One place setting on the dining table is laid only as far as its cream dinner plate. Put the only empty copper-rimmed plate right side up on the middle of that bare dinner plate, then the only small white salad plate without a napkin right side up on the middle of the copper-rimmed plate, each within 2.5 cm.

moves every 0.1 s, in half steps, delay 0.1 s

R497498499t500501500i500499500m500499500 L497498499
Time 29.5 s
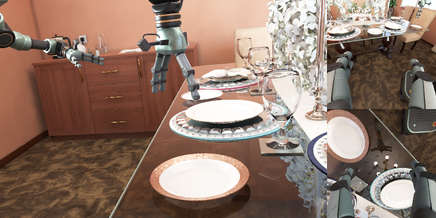C515 R500540439500600500443500582126t500425646i512574647m488574647e445448392 L404539639576537446443498418126t500575645i512426647m488426647e320493606

R493500497497498499500t500509500i500491500m500491500
R491504494492496495500t500512500i500488500m500488500
R489508490487494494500t500511500i500489500m500489500
R485508488483494492500t500508499i500490499m500490499
R483508485480492491500t500507500i500489500m500489500
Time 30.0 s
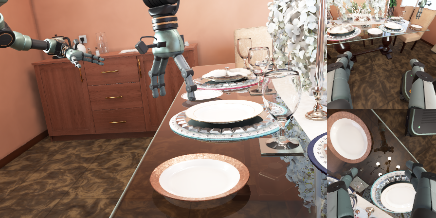C515 R498542436505599490440511579102t500439646i512558647m488558647e443452392 L404539639576537446443498418126t500575645i512426647m488426647e320493606

R479512478476490489500t500506500i500489500m500489500
R475516476475490487500t500506500i500488500m500488500
R470520472475490487500t500507500i500489500m500489500
R468524468477490486500t500507500i500489500m500489500
R467528467479490485500t500508500i500488500m500488500 L499498498
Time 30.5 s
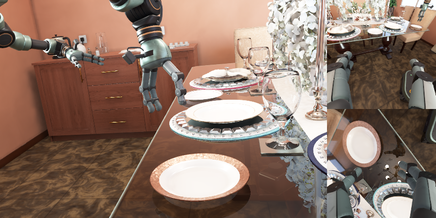C515 R493547430516594471435532569079t500448646i512544647m488544647e437460390 L404539639576537446443498418126t500575645i512426647m488426647e320493606

R463532465480488484500t500509500i500488500m500488500
R463536462481488481500t500509500i500488500m500488500
R468538461484488479500t500509500i500488500m500488500
R470538465487488480500t500509500i500488500m500488500
R476538466489486479500t500512500i500494500m500494500
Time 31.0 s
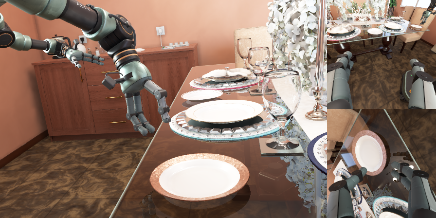C515 R485557420534585460436552556049t500460646i512527647m488527647e422469388 L404539639576537446443498418126t500575645i512426647m488426647e320493606

R482536469490484478500t500512500i500494500m500494500
R488530474491484479500t500512500i500496500m500496500
R494524480492486481500t500506500i500498500m500498500
R499520487495490484500t500507498i500492498m500492498
R501514490497492488500t500505500i500499500m500499500
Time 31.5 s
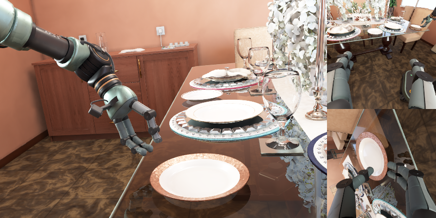C515 R483564414553574460440567544029t500474646i512520647m488520647e407477389 L404539639576537446443498418126t500575645i512426647m488426647e320493606

R501508494497492492500t500506499i500496499m500496499
R498502497498496497500t500512496i500492497m500492497
Rt500502500i500499500m500499500
Rt500499501i500503501m500503501
Ri500506502m500506502
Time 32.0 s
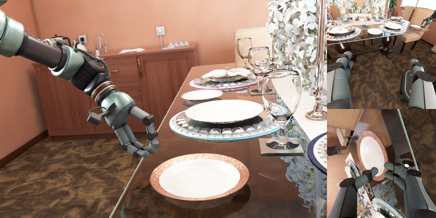C515 R483565414557572460441570541019t500481645i512517646m488517646e404478390 L404539639576537446443498418126t500575645i512426647m488426647e320493606

Rt500497501
hold
hold
R499496498
hold
R497498499
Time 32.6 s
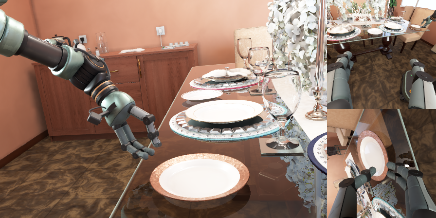C515 R483565414557572460441569541023t500479645i512519647m488519647e404477390 L404539639576537446443498418126t500575645i512426647m488426647e320493606

hold
R499502498
R503518498
R508532497
R508536497
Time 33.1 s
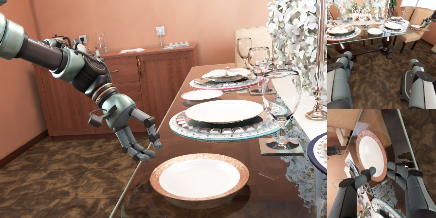C515 R484569413557572460441569541023t500479645i512519647m488519647e402481392 L404539639576537446443498418126t500575645i512426647m488426647e320493606

R507532496
R507526493
R509518492
R512508490
R516502487
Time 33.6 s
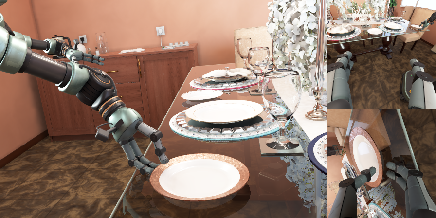C515 R487575412557572460441569541023t500479645i512519646m488519646e402486396 L404539639576537446443498418126t500575645i512426647m488426647e320493606

R518502484
R516502485i500502500m500502500
R515500486
R511500488
hold
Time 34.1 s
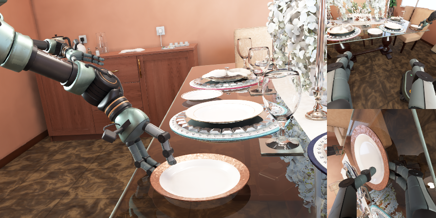C515 R490575409557572461441569541023t500479645i512519646m488519646e405485395 L404539639576537446443498418126t500575645i512426647m488426647e320493606

R502502496i500502501m500502501
hold
hold
Rt500505500i500496500m500496500
Ri500495500m500495500
Ri500495500m500495500
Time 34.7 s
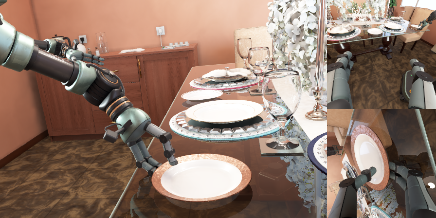C515 R491575409557572461441569541018t500482645i512517647m488517647e405485395 L404539639576537446443498418126t500575645i512426647m488426647e320493606

Rt500505500i500495500m500501500
Rt500505500i500495500
Rt500505500i500499500
Rt500505500
Rt500505500
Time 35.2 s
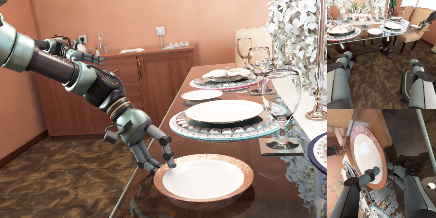C515 R491575409557572460441569541010t500489645i512515647m488516646e405485396 L404539639576537446443498418126t500575645i512426647m488426647e320493606

Rt500505500i500500499
Rt500505500
Rt500505498i500493498m500496499
Rt500512493i500486495m500489496
Rt500518488i500480492m500482493
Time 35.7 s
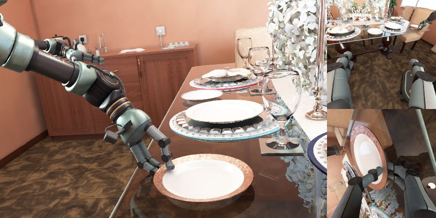C515 R491575409557572460441569541000t500496644i512513646m488514646e405485396 L404539639576537446443498418126t500575645i512426647m488426647e320493606

Rt500518488i500481492m500483493
R497496499499500498500t500518488i500481491m500484493
R497492499495500492500t500518489
R496490500489500483500
R494484502485500476500
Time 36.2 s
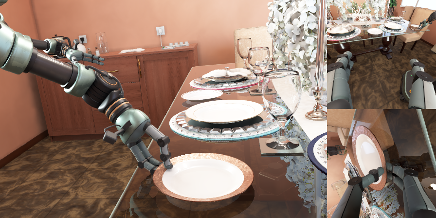C515 R491574409561567458445574538000t500497643i512511646m488512645e402487397 L405539639576537446443498418126t500575645i512426647m488426647e320493606

R494480502481500474500i500482492
R494478502479500471500
R494478502478500469500
R495476503479500468500
R495472503479500468500
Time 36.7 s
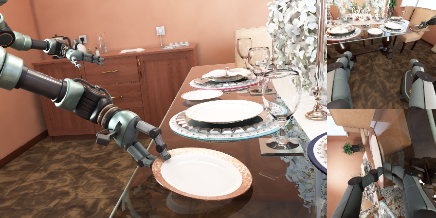C515 R490568409575540448467591523000t500496644i512510645m488511644e393496407 L404539639576537446443498418126t500575645i512426647m488426647e320493606

R493468504477500468500m500487495
R493462514479496471500
R489454543486490478500
R486448571490486485500t500522486i500484493m500488496
R488454591495482492500
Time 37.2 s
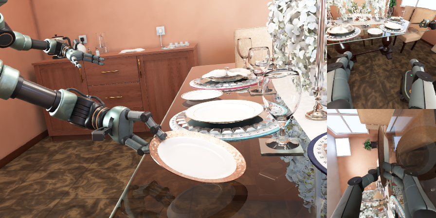C515 R488558418584516448487599508000t500495645i512510645m488511644e386500414 L405539638576537446443498418126t500575645i512426647m488426647e320493606

R492462598498478497500
R498472604499476498500
R505480604499476498500
R514488603501476497500
R521490603501476497500
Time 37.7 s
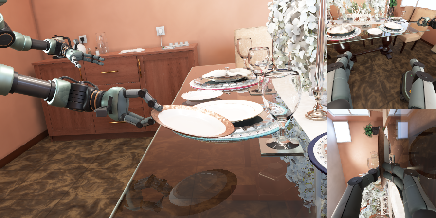C515 R489551448594514468487599505000t500495645i512510645m488511644e378504425 L404539639576537446443498418126t500575645i512426647m488426647e320493606

R527494601499474498500
R534498597499474498500
R544500593499476498500
R549500590502476499500
R555504586502476499500
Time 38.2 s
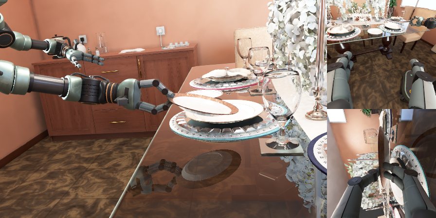C515 R500551475598514489486599502000t500495645i512510645m488511645e382509439 L404539639576537446443498418126t500575645i512426647m488426647e320493606

R559508581500478500500
R561514572499480498500
R555516562499482498500
R548516548502484499500t500523485m500489496
R536512534502490499500
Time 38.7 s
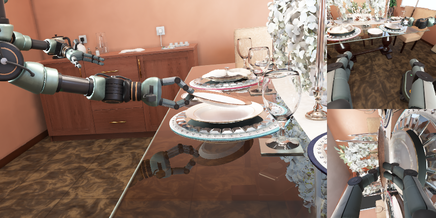C515 R514555491599514504486599499000t500495645i512510645m488511645e397513449 L405539639576537446443498418126t500575645i512426647m488426647e320493606

R517506515500494500500
hold
R498496497
hold
R499496498501500497500
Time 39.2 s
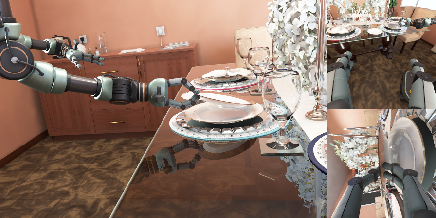C515 R516556494599515507485599499000t500495645i512510645m488511645e399513450 L404539639576537446443498418126t500575645i512426647m488426647e320493606

hold
R500502500501500502500
R502510503501502509500
R503512505498502516500
R505510504499500520500
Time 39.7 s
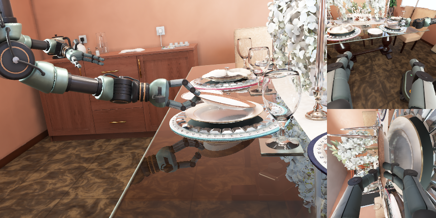C515 R517559495598521506479598499000t500495645i512510645m488511645e400513451 L404539639576537446443498418126t500575645i512426647m488426647e320493606

R504506502500498522500
R502504499500500522500
R499506498498500523500
R501506497498500523500
R502506499499500527500
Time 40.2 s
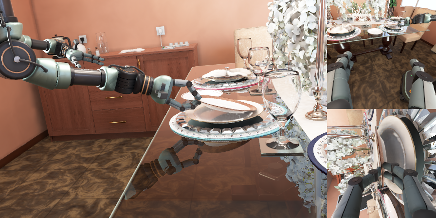C515 R518561495591541505459591498000t500496644i512510645m488511645e402513449 L404539639576537446443498418126t500575645i512426647m488426647e320493606

R502508499500500529500
R502508499499500532500
R503510498498500534500
R503510501497498533500
R503512501499498527500
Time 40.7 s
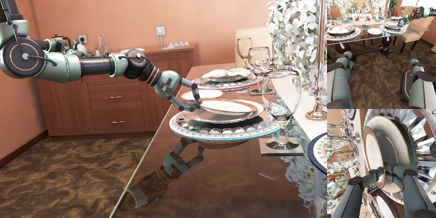C515 R518565495574567505433574496000t500498643i512511646m488512645e409512449 L404539639576537446443498418126t500575645i512426647m488426647e320493606

R502508499499500520500t500519487m500487495
hold
hold
Rt500518488i500482492m500486494
Rt500517489
R499498498499500503500t500509495i500491496m500493497
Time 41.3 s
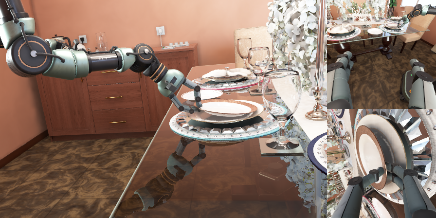C515 R518566495570572504429570496000t500498643i512511646m488512646e412512449 L404539639576537446443498418126t500575645i512426647m488426647e320493606

R499498498500500504500t500499500i500500501m500500501
R499498498500500504500t500498500i500502500m500502500
R499498498499500506500t500497500i500503500m500503500
R496498498499500506500t500497500i500503499m500503499
R493498497500500504500t500488501i500508499m500508499
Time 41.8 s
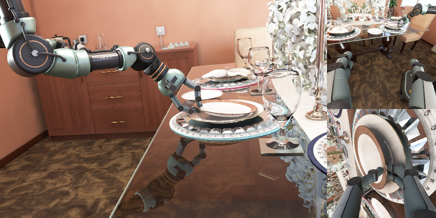C515 R518566495567574504426567495003t500495643i512514647m488516646e413511449 L404539639576537446443498418126t500575645i512426647m488426647e320493606

R488498496t500487502i500508499m500509500
R483498496t500488502i500508499m500509500
R482498498t500493502i500505500
R482500498t500496501m500505500
R482500498501502497500i500497501m500503501
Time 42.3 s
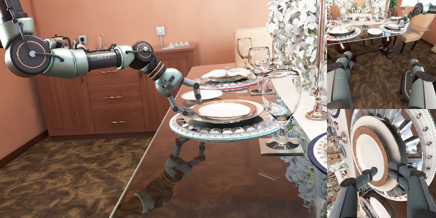C515 R515566495566575504425566496026t500481645i512524646m488524646e410512448 L404539639576537446443498418126t500575645i512426647m488426647e320493606

R482500498500504493500t500498500
R484498501499508484500i500496501
R483496504499512472500
R482490509500512467500i500499500
R481486515500510464500m500503501
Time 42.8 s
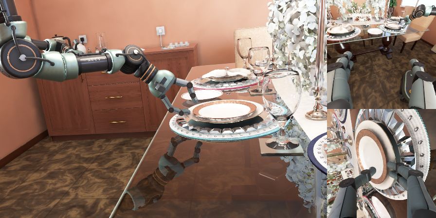C515 R511565495576565499435576500026t500479645i512520647m488525646e401513452 L404539639576537446443498418126t500575645i512426647m488426647e320493606

R481482519500504464500m500500501
R481484522500500467500m500495500
R486486526502494470500m500493500
R486486530501490473500m500494499
R488488534501486473500
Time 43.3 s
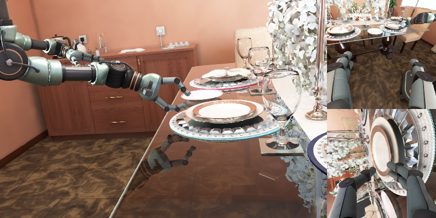C515 R507561502592540499460592501025t500479645i512520647m488522647e391512458 L404539639576537446443498418126t500575645i512426647m488426647e320493606

R490490540503480475500
R493490545502474477500
R497492550500470481500
R501494554501466487500
R507496555500464493500
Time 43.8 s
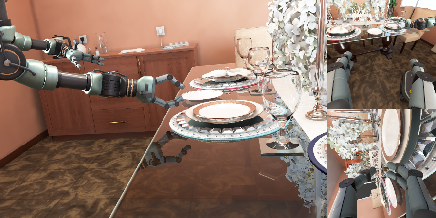C515 R505558516595520523480598495024t500479645i512520647m488520646e392512460 L404539639576537446443498418126t500575645i512426647m488426647e320493606

R511498555497462499500
R515500552493462504500
R511502543493468507500
R508502528495478508500
R506502520495482508500
